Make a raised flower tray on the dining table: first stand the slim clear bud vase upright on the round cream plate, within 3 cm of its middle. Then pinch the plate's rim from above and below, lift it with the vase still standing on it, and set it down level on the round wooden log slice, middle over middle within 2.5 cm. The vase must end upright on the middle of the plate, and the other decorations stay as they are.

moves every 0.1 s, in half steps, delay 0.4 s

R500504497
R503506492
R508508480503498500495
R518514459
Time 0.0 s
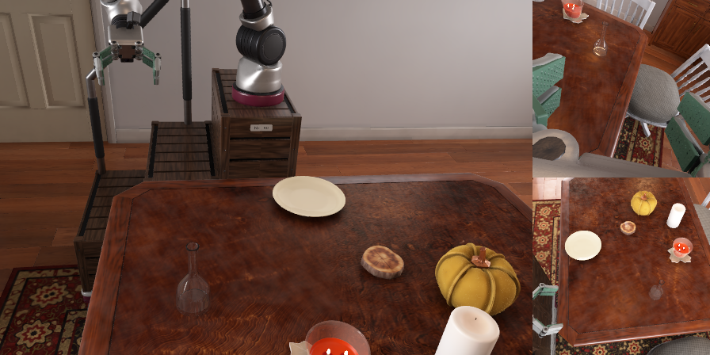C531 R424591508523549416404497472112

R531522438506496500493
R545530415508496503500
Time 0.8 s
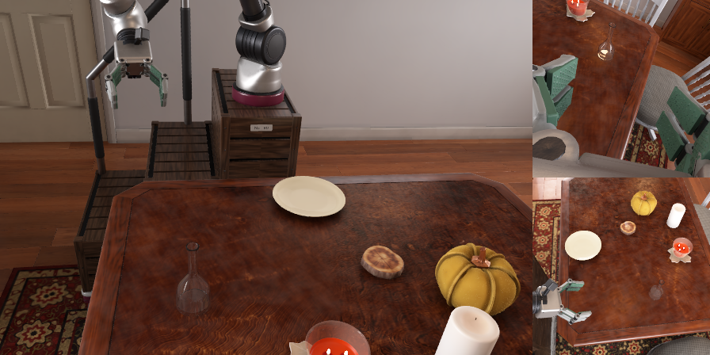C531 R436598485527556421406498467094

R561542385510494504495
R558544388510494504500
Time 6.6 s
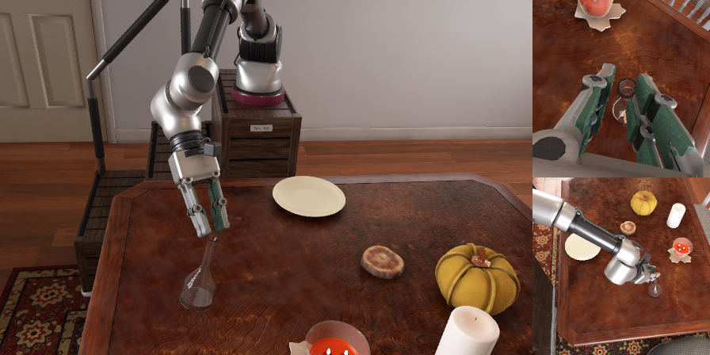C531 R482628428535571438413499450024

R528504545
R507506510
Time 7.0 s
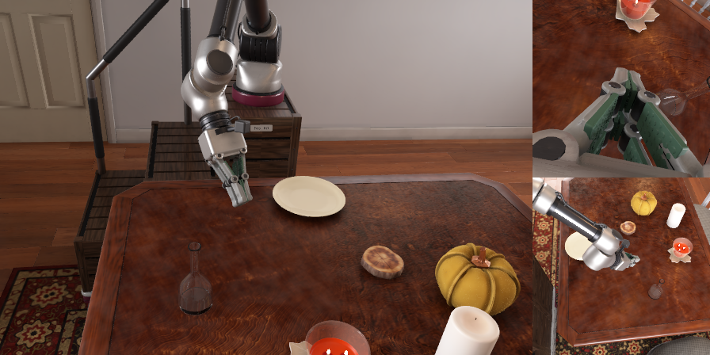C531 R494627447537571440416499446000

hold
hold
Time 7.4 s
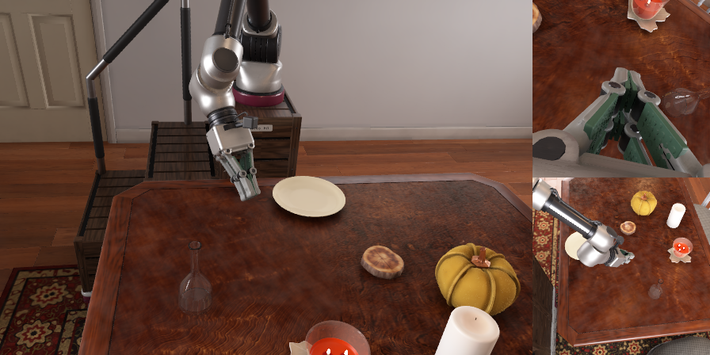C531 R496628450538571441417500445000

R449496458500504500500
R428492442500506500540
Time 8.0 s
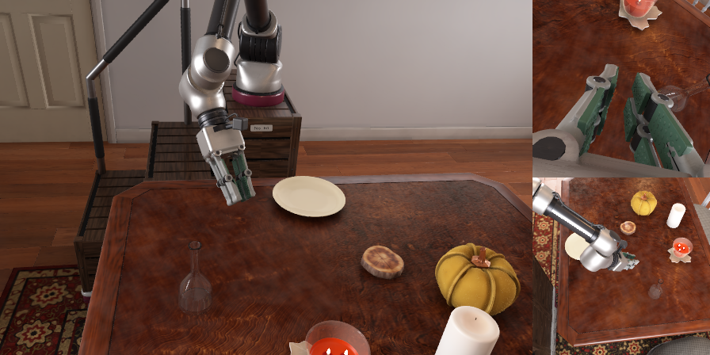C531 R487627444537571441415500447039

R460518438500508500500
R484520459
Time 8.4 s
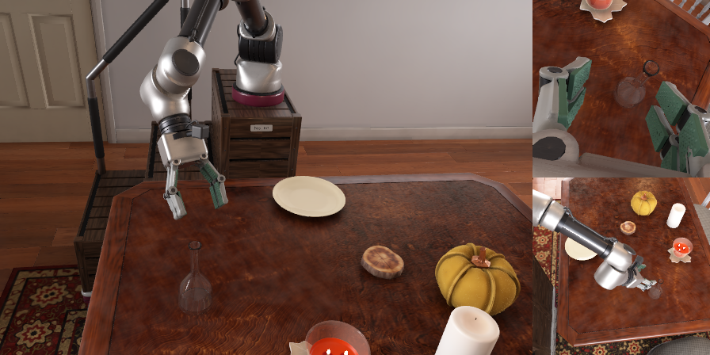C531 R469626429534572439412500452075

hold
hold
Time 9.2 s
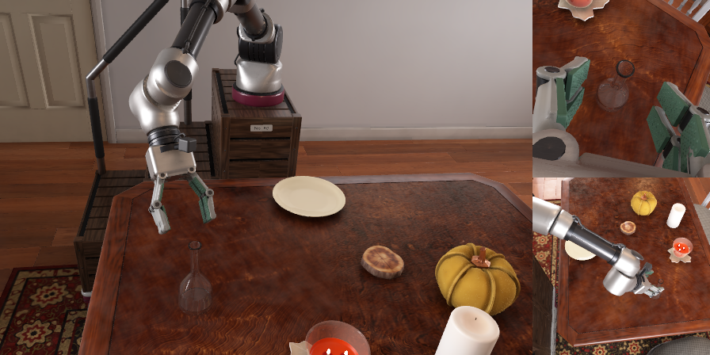C531 R467628424532571437411500454075

R501510490500500500497
R504518484500500500490
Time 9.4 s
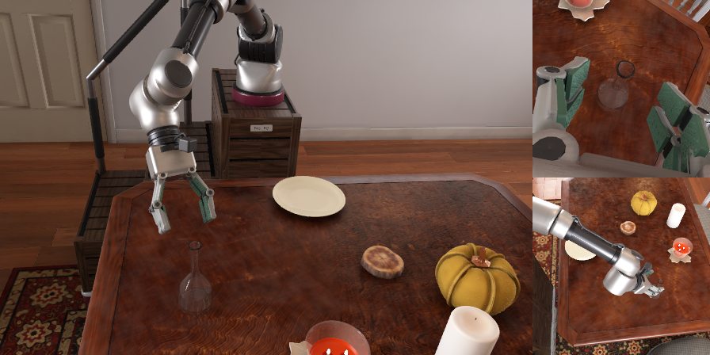C531 R468628424532571437411500454075

R510532473
R516542465501500501482
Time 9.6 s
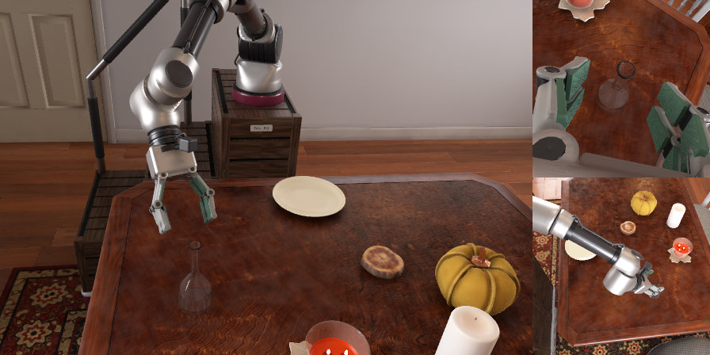C531 R468628424532571437411500454075

R518546459
R518542462500500500494
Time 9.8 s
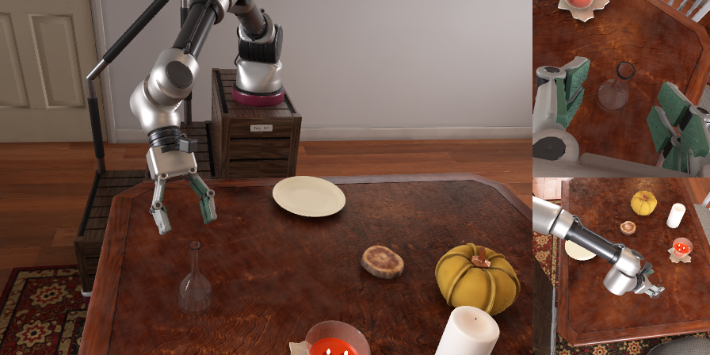C531 R468629423532571437411500454075

R511534469
R507524479
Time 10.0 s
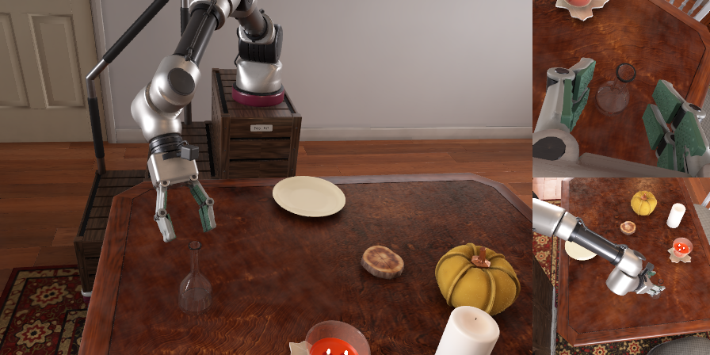C531 R469633419532572438411500454056

hold
R501506493
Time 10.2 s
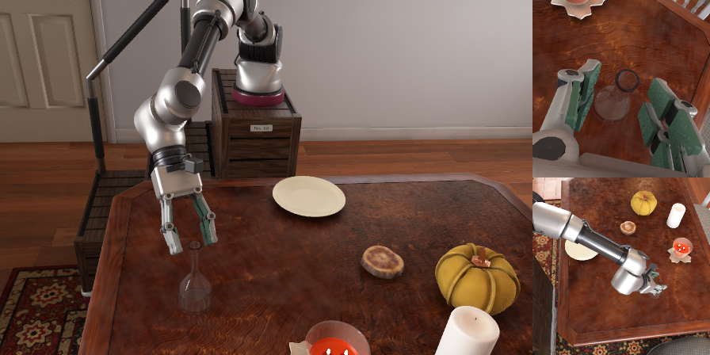C531 R471636417532572438411500454051

hold
hold
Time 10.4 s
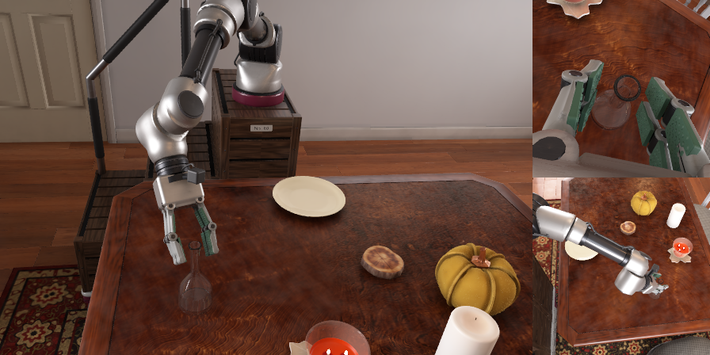C531 R472640414532572438411500454050

hold
hold
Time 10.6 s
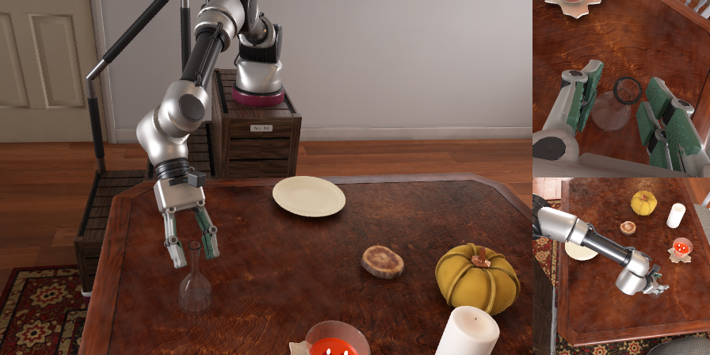C531 R473640414532572438411500454050

hold
R496504496
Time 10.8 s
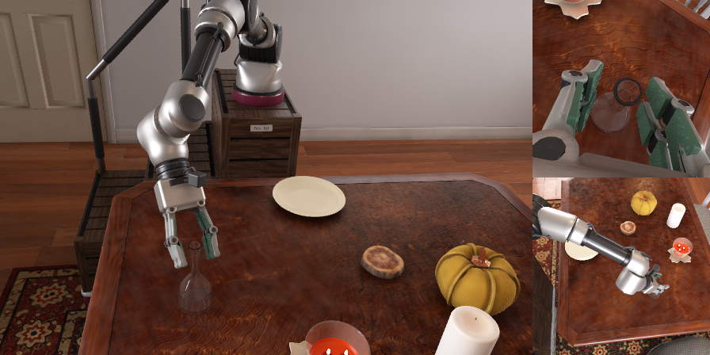C531 R473640413532571438411500454050

hold
hold
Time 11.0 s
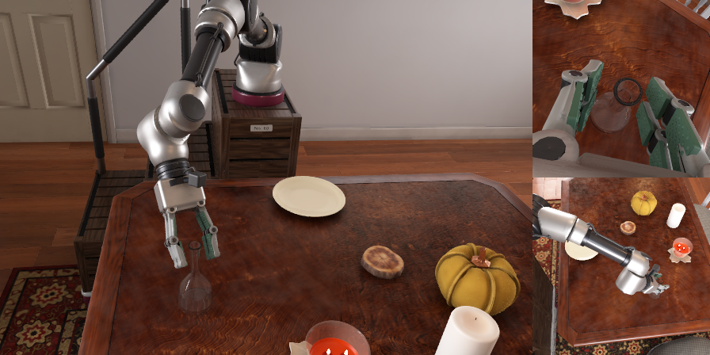C531 R473640413532571438411500454050

hold
R499502496500500500460
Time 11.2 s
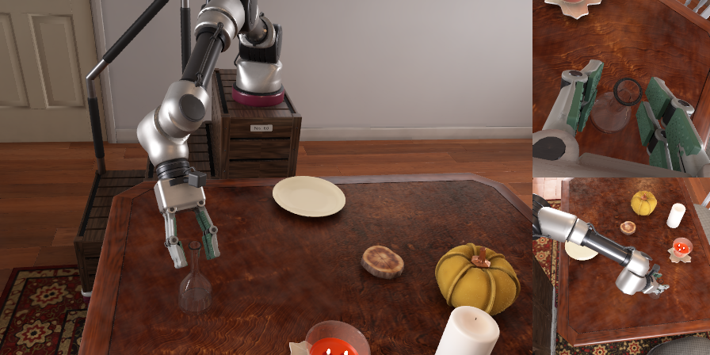C531 R473640413532571438411500454050

R499502496500500500460
R499504496500500500460
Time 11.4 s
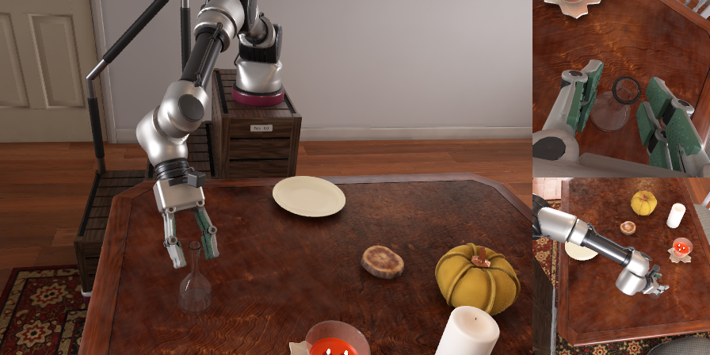C531 R472640413532571438411500454050

hold
R499504496501500499460
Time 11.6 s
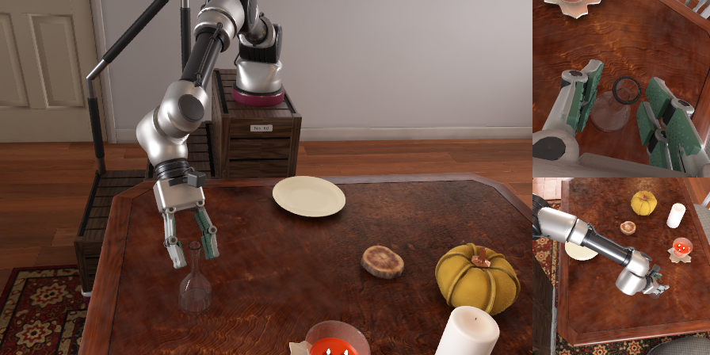C531 R472640413532571438411500454050

R499502496501500499469
hold
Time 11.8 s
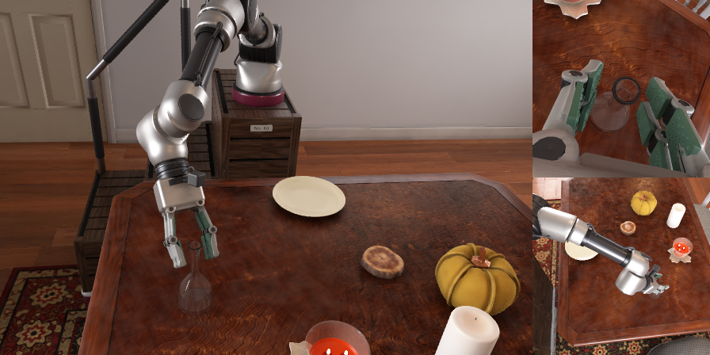C531 R472640413532571437411500454048

hold
hold
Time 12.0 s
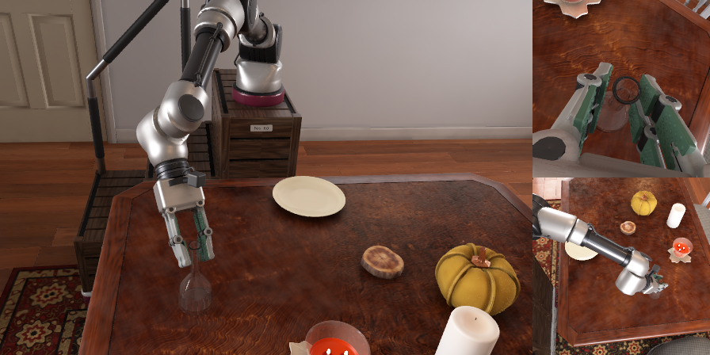C531 R472640413532571438411500454022

R501494501
R507484510500498500500
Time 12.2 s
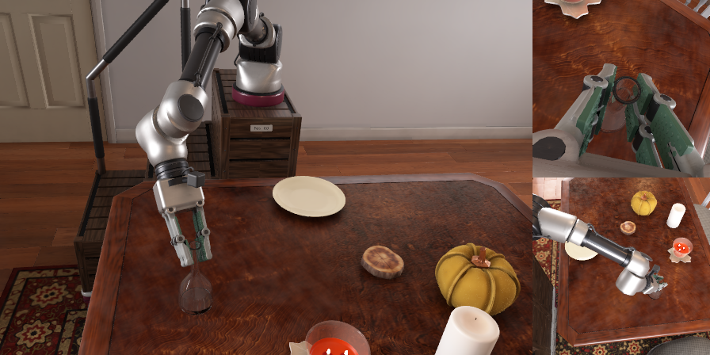C531 R472640413532571438411500454022

R518466527500496500500
R530456544500494500500
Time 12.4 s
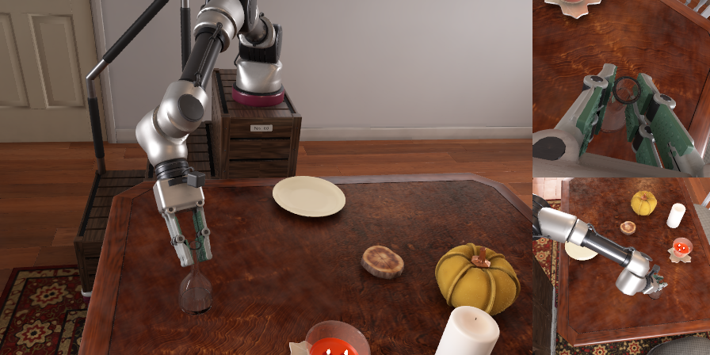C531 R472640413532571438411500454022

R540454562500494500500
R547462578501492499500
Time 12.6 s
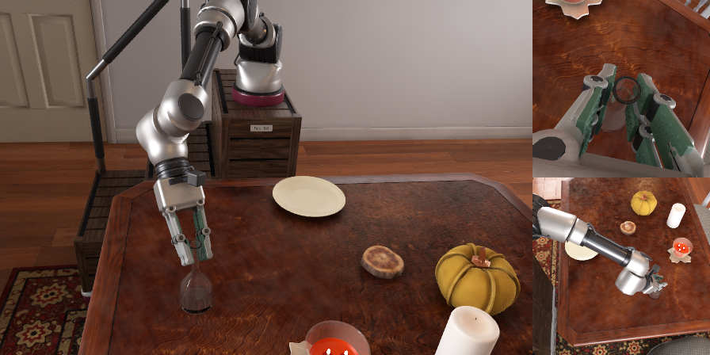C531 R473638415532571438411500454022

R555476592503492500500
R561490600503492500500
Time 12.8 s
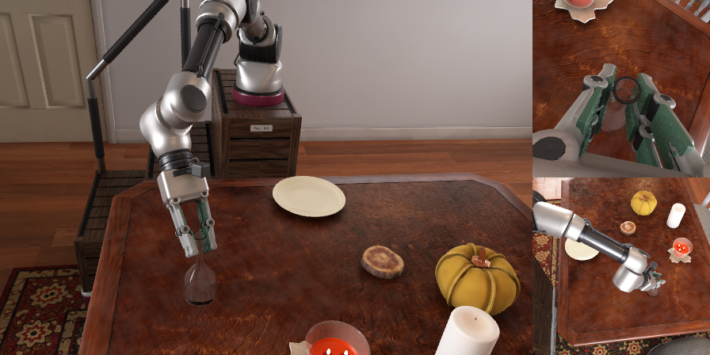C531 R475635418533571438412500453022

R565500605503492500500
R564502606501490499500
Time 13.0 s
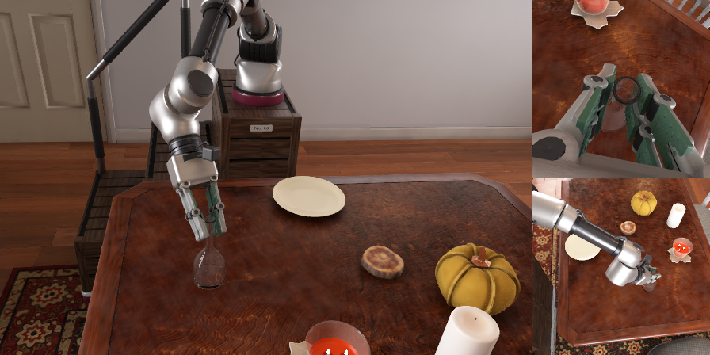C531 R481630427534571438413500451022

R565502607501490499500
R564502609501490499500
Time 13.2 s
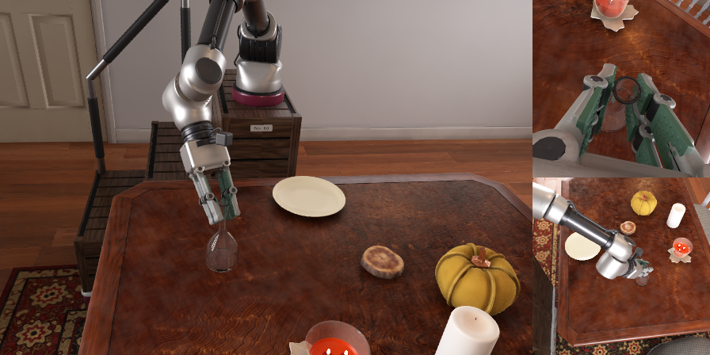C531 R487628437535571439414499449022

R565504607503490500500
R564504606503490500500
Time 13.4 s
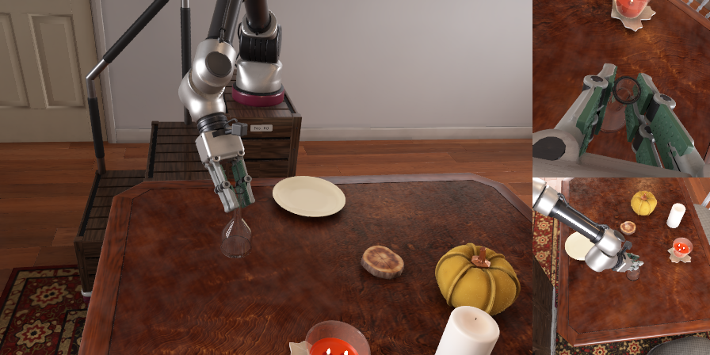C531 R494628447537571440415499447022

R565502607503490497500
R565502607503490497500
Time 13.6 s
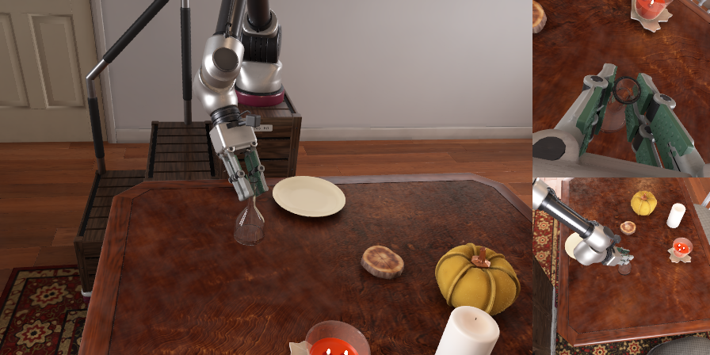C531 R501628459539571441417499444022

R565502607501490499500
R565504605501490499500
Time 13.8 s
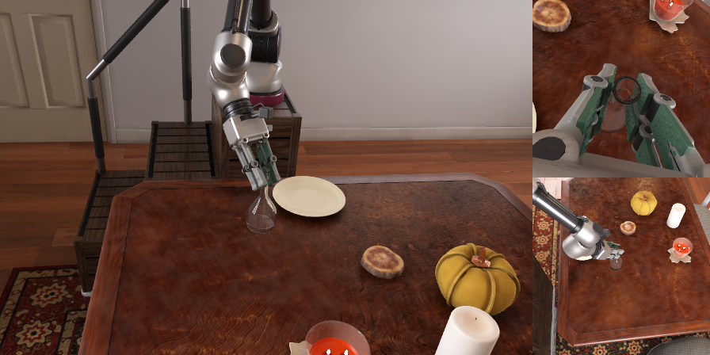C531 R508628469540571442419499442022

R562506602501490499500
R560512596501490499500
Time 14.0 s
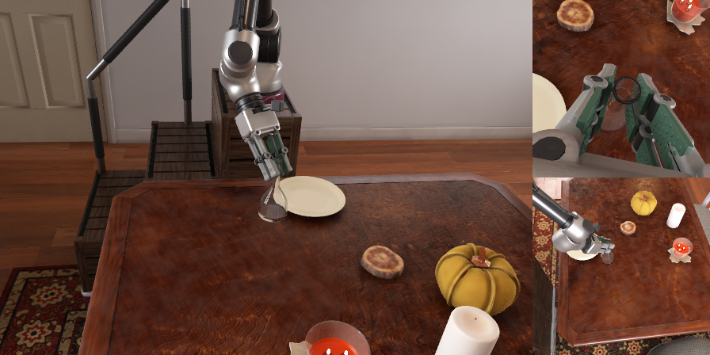C531 R515628480542571444420500440022

R550522583501492499500
R538534564501494499500
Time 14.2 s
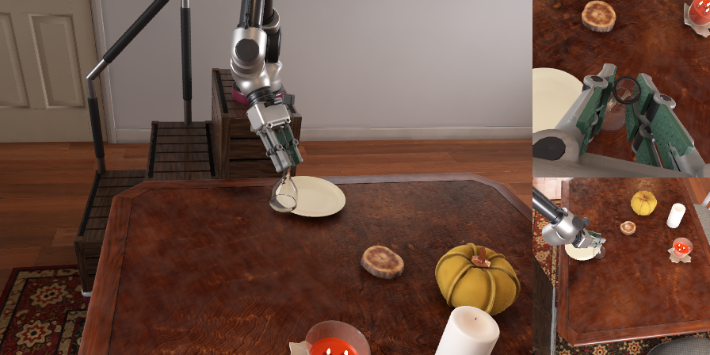C531 R522628491543571445422499437022

R523536540501494499500
R511530520
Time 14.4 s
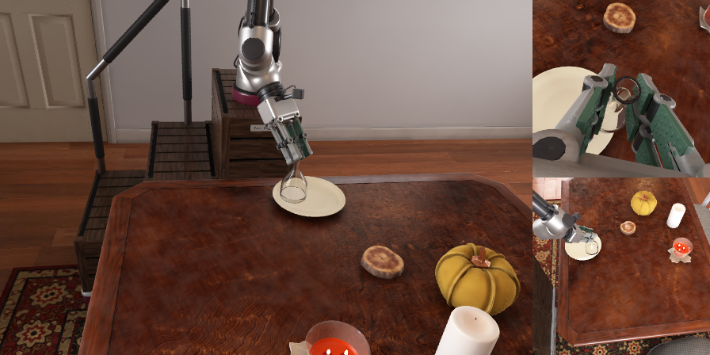C531 R528629501545571446424499435022

R503518506
hold
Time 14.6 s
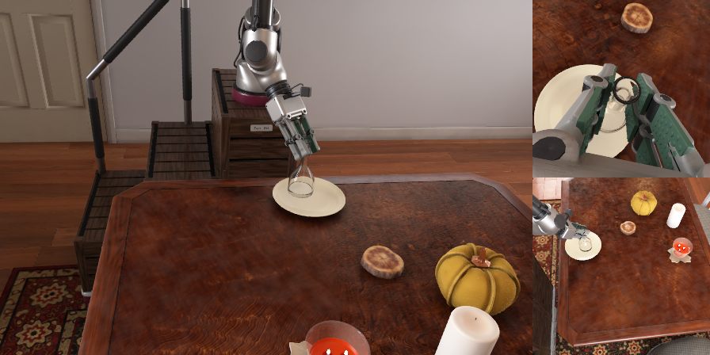C531 R532631507546571447425499434022

hold
hold
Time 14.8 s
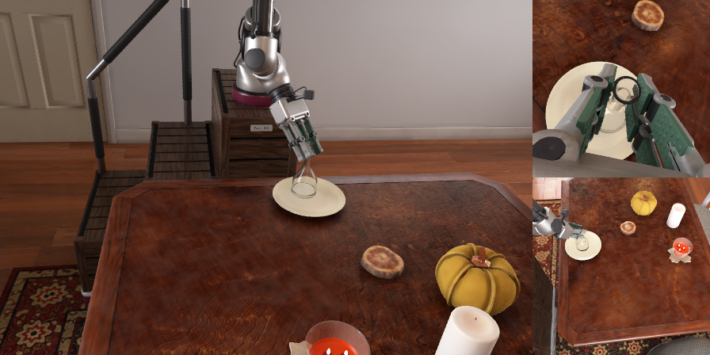C531 R534635511547572448426500433022

hold
R500506497
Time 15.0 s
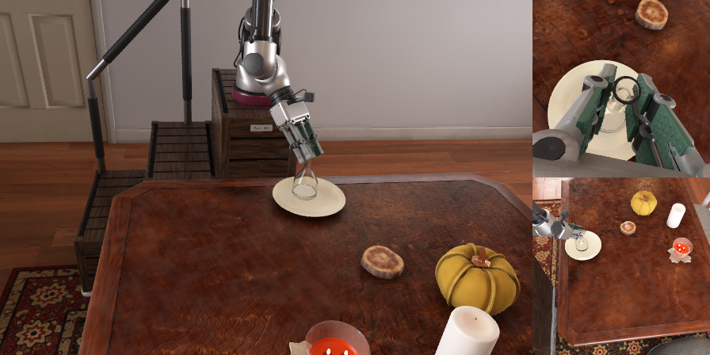C531 R535636511547571448426500432022

R500510497
R499512499
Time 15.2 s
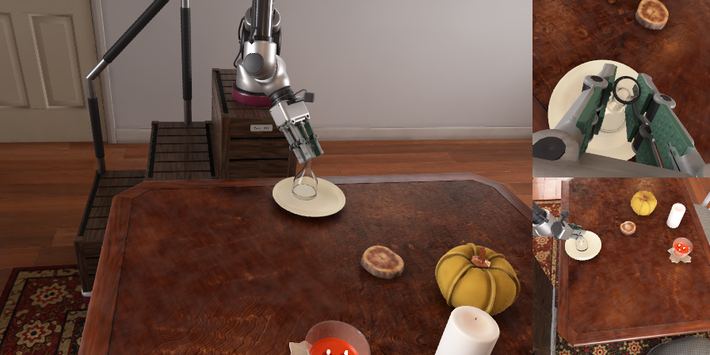C531 R534636511547571448426500432022

R497512497
R497512497
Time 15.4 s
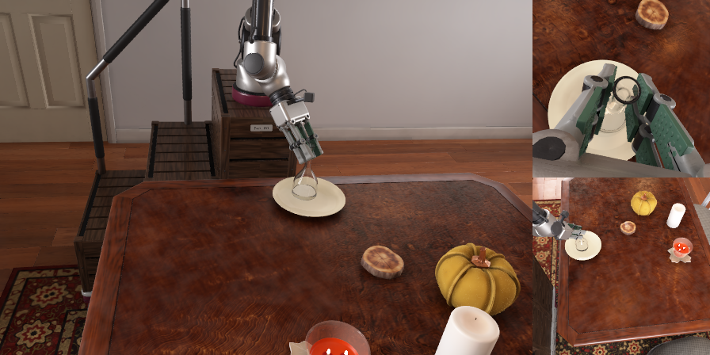C531 R535636511547571448426500432022

R497512497
R497510497
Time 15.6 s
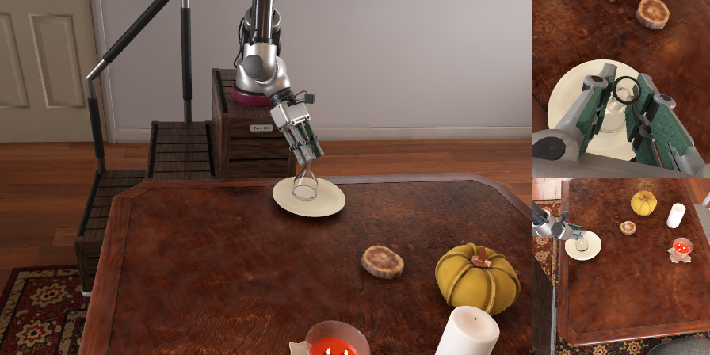C531 R535637511547572448426500432022

R497512497
R500502497
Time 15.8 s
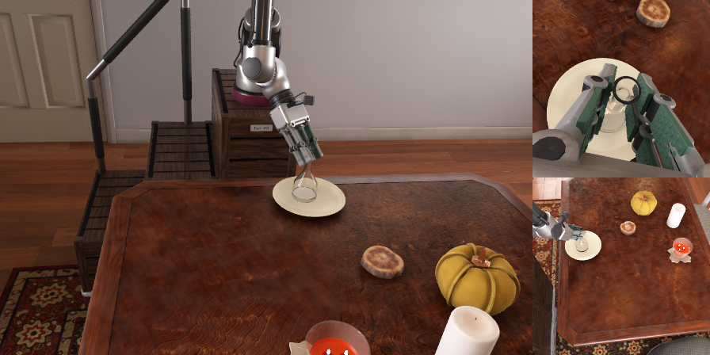C531 R535638511547572448426500432022

hold
hold
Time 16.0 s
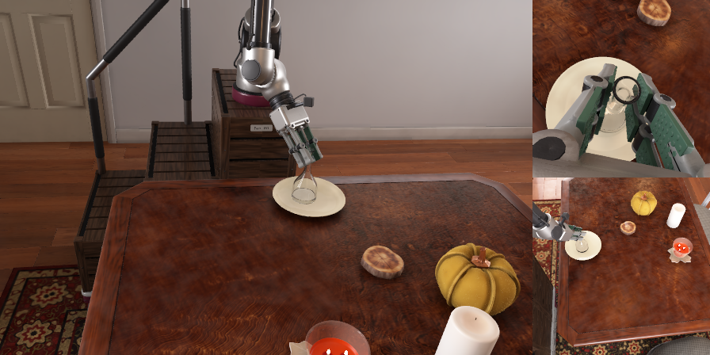C531 R534639511547571448426500432022

hold
R497502497
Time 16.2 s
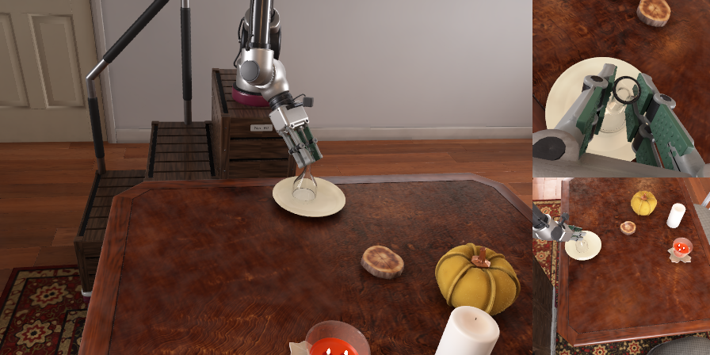C531 R534639511547571448426500432022

hold
R497502497500500500532
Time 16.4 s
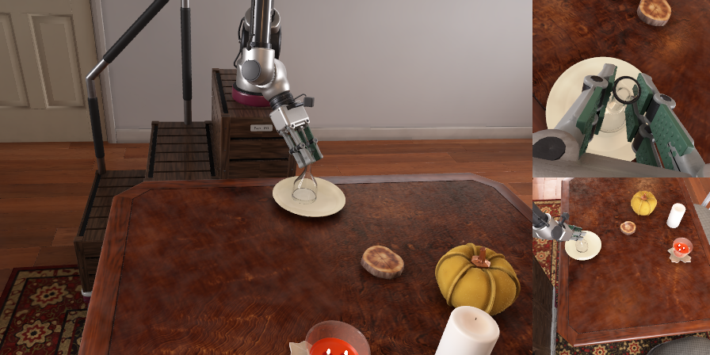C531 R535639511547571448426500432022

hold
hold
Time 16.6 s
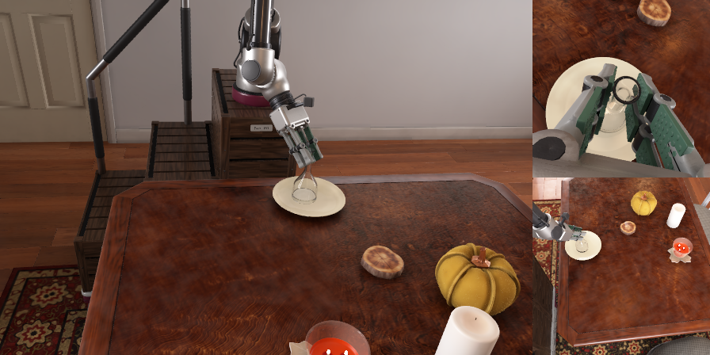C531 R535639511547571448426500432022

hold
hold
